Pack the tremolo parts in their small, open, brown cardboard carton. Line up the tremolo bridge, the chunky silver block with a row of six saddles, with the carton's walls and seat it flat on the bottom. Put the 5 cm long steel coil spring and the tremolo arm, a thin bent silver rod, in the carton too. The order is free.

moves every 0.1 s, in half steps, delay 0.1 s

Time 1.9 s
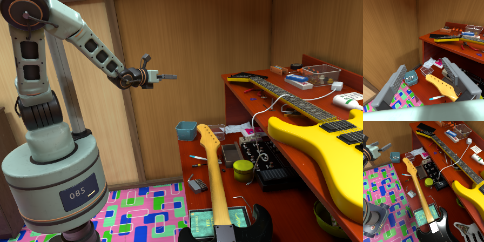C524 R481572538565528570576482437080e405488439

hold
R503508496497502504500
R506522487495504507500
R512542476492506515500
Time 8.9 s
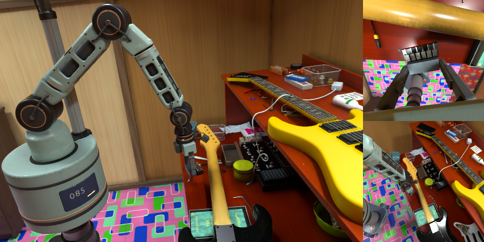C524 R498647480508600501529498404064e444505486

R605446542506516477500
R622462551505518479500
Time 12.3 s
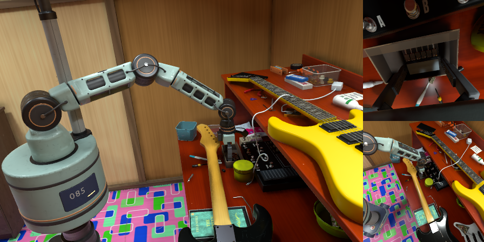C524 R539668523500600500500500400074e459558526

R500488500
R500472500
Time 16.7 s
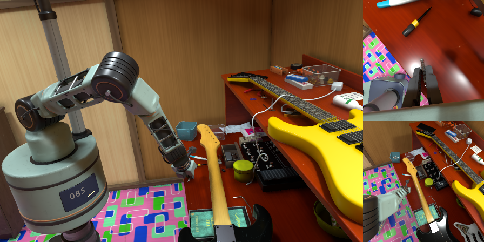C524 R496674498522587543589500455007e453540434

hold
hold
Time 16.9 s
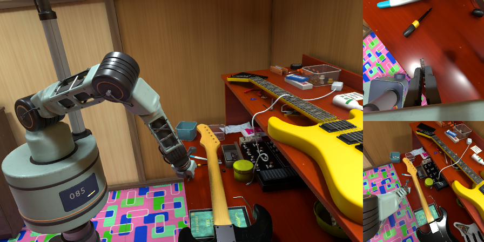C524 R496674498522587543589500455006e453540435

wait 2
R500486498
R504468499
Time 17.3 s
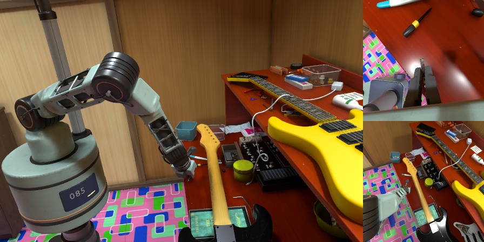C524 R496674498522587543589500455006e453540435

R514444504496502497500
R525426508494504497500
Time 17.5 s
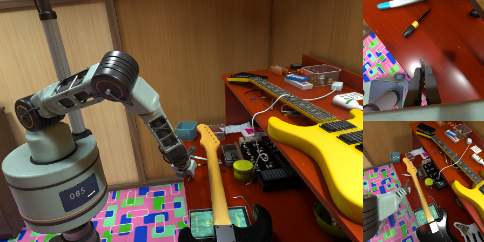C524 R497672498522587543589500455006e452536437

R540410514490508497500
R555396523488508496500
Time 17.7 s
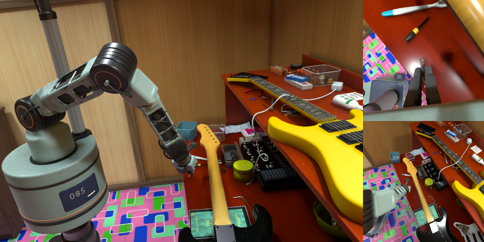C524 R498668498523588542589499454006e452533439

R570392533486510496500
R582392543486510496500
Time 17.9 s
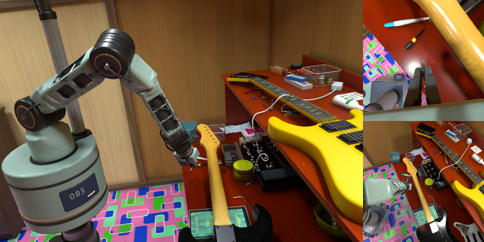C524 R503658500525589538587496452006e450519455

R595406553488510498500e483432692
R604422563488510500500e489468687
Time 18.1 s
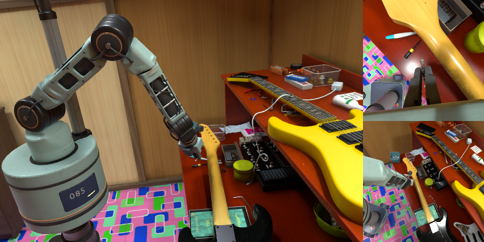C524 R510650503527590534586493449006e449512471

R610448574488510502500e501504680
R611472582485512506500e510538673
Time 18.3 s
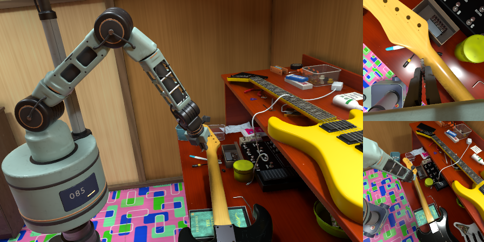C524 R518644508527591531585492447006e449511486

R603500591484512510500e519570665
R597524594484512512500
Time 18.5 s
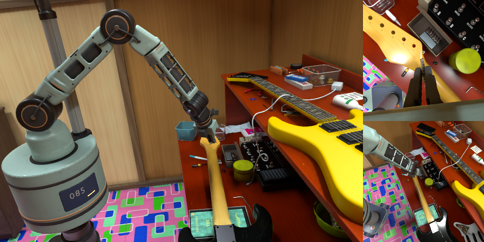C524 R527642515526593526583492445006e450516499

R582548596483512516500
R569568594481512517500
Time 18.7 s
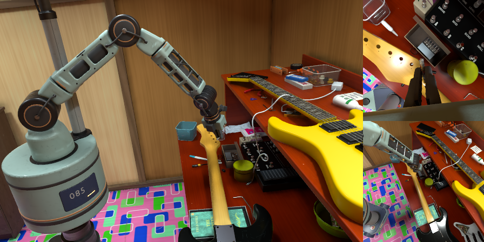C524 R533643520524594523582493443006e452520505

R552578585483512520500
R535580572483512518500
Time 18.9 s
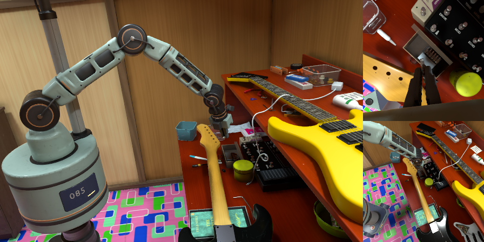C524 R540648528520596518580494441006e454530515

R522572552488508514500
R511558534490506511500
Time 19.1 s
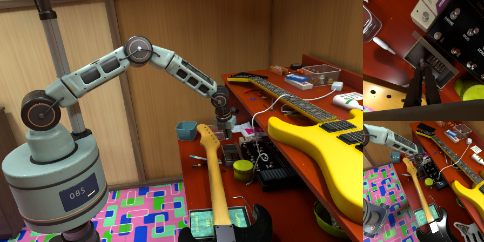C524 R543654534515598512579496439006e456542522

R503538517
hold
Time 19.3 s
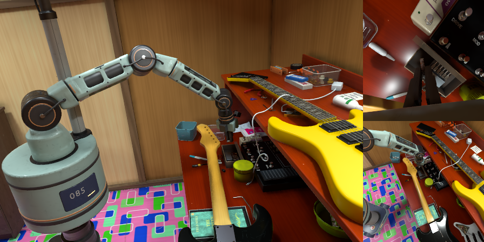C524 R545660538511599508578496437006e458552525

hold
hold
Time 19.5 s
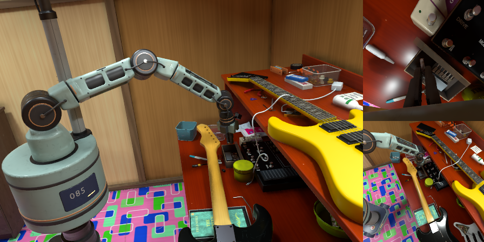C524 R545662538511599508577497437006e458553526

R500500500
hold
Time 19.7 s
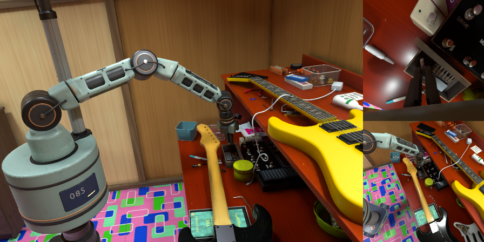C524 R545662538511599508577497437006e458553526

R500506502
R497518504
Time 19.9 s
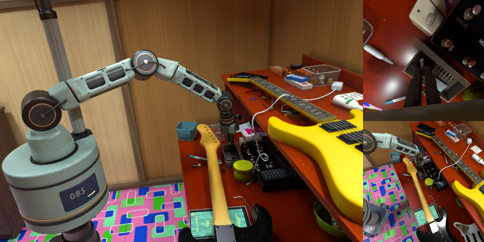C524 R545662538511599508577497437006e458553525

R498532502
R501544496
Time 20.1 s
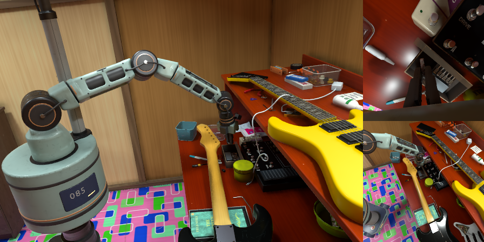C524 R545663539511599508578497437006e458554526

R503544494
R501540494
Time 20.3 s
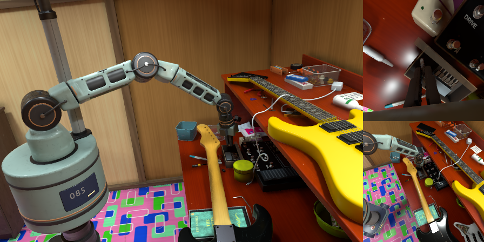C524 R545667539511599508577497437006e459558526

R500526498500500500510
R500512500500500500509
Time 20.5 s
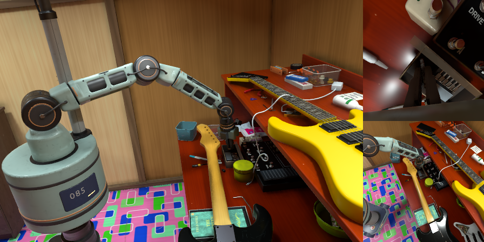C524 R545670538511599508577497436006e459559525

R500504502
R497498504
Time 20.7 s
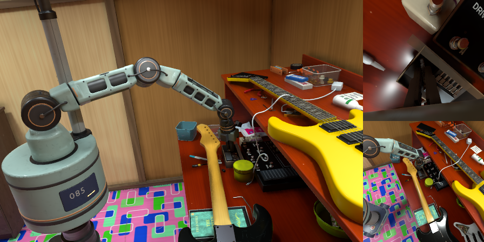C524 R545672538510599508577497436014e460561525

hold
hold
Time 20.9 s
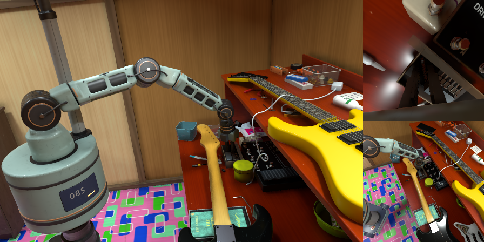C524 R545672538511599508577497436015e460561525

hold
hold
R500498500
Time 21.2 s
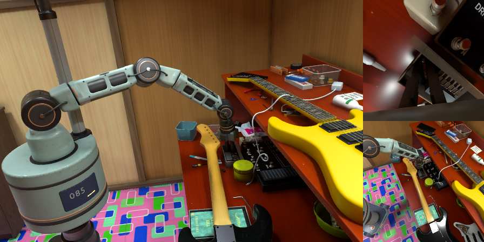C524 R545672539511599508577497436015e460561525

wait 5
R500498498
hold
hold
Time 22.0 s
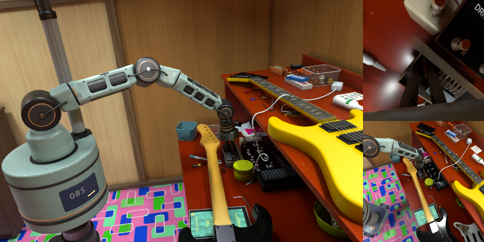C524 R545671538511599508577497436015e460560525

R498482500
R498466500
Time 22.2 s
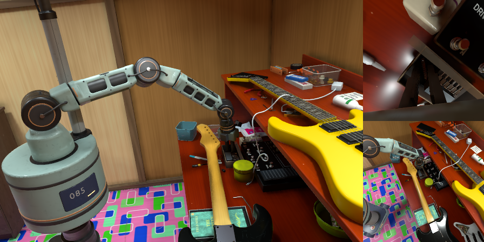C524 R545671538511599508577497436015e460560525

R498454498500498500500
R500456490498494498500
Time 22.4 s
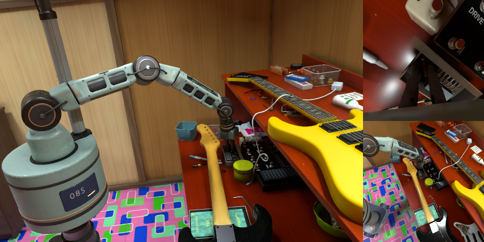C524 R545668538511599508577497437015e459557525

R502460476495488495500
R500462458489482492500
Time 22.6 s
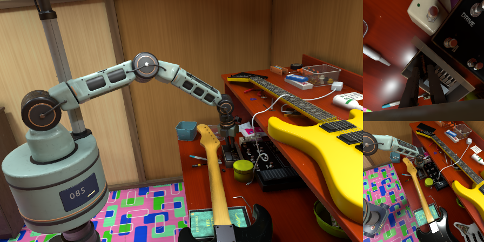C524 R545664537511599507579495439015e459554525

R502462434483476489500
R501460413478470486500
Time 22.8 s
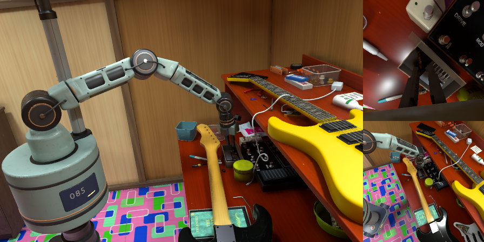C524 R545661532514599504582491444015e458550525

R502460395472468486500
R500460383468466485500
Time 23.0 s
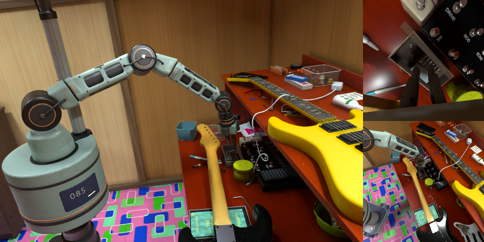C524 R546659527516599500585486450015e458548524

R497462376466466487500
R495464374465466491503
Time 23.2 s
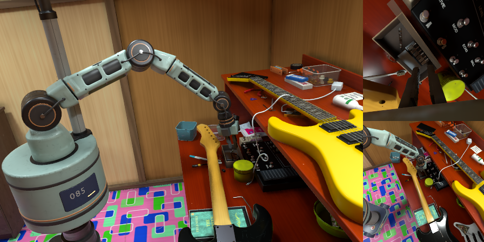C524 R546656517521598493589478459015e456543523

R496470370462466494500
R496478370462466498500
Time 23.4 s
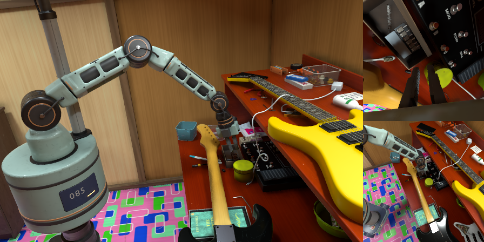C524 R545653504525595484592471473015e455538522

R496486370459468502500
R493494372461468506500
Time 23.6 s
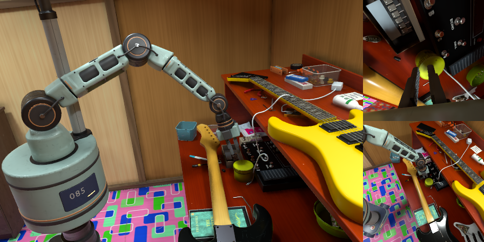C524 R545651494527593477594469486018e455537521

R495504372460470510500
R498514370462470512500
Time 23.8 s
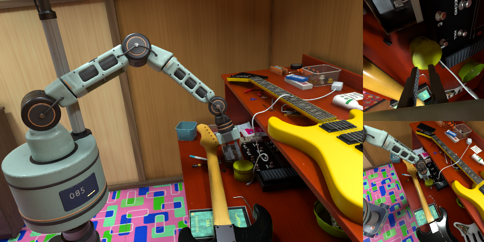C524 R544652484527591469595470497018e456538521

R499520376463470517500
R500528385465468519500
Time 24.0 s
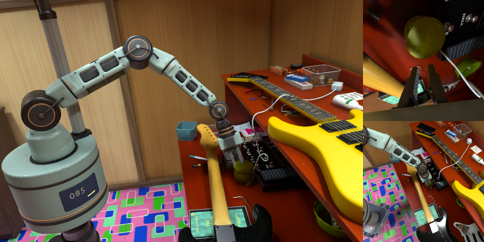C524 R544653473527588462596475508018e457541519

R501534391466468521500
R501540399468468521500
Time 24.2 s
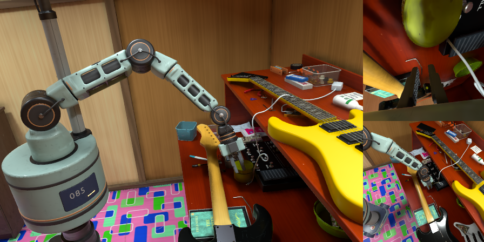C524 R544656464525586456596482519018e460545517

R504540412472470522500
R504540424477474521500
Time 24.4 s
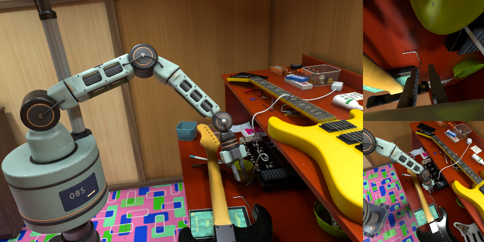C524 R544659457524584451595489528018e462550515

R503538442483480516500
R502532460488484510500
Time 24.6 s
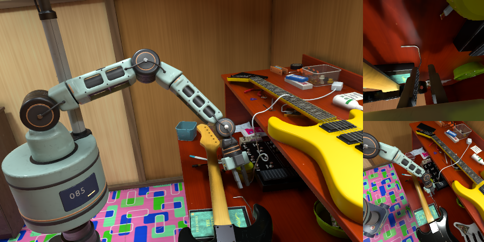C524 R545662451523582448594496535018e463554513

R501522478
hold
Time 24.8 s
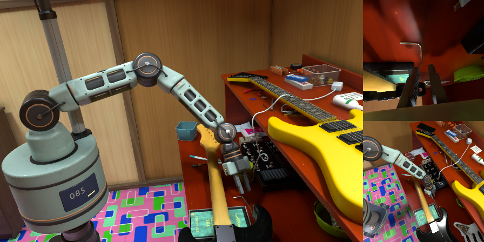C524 R545665449523582447592499538018e464556512

hold
hold
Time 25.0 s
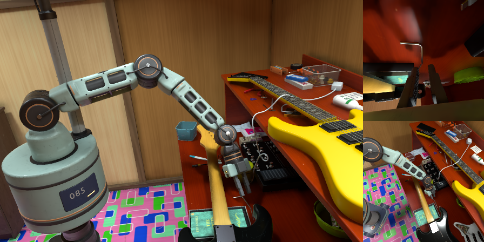C524 R545665448523581447592500539018e464557512

hold
hold
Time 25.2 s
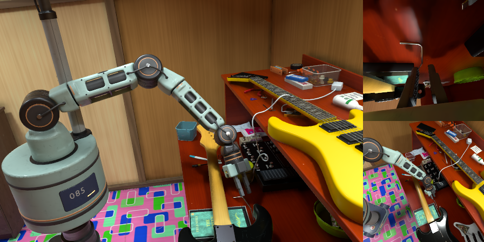C524 R545665448523581447592499539018e464557512

hold
R500498502
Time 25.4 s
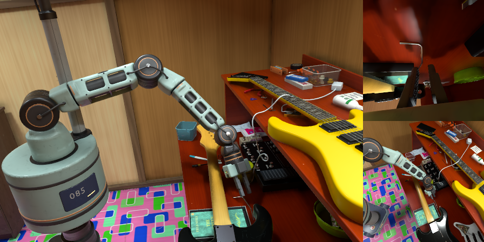C524 R545665448523581447592499539018e465557512

hold
hold
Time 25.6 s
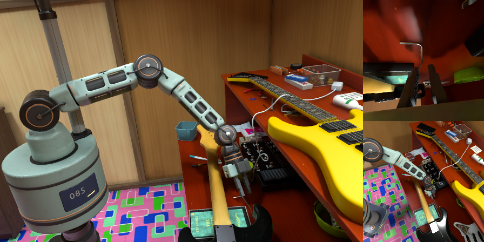C524 R545665448523581447592499539018e465557512

R500510498
R501524494
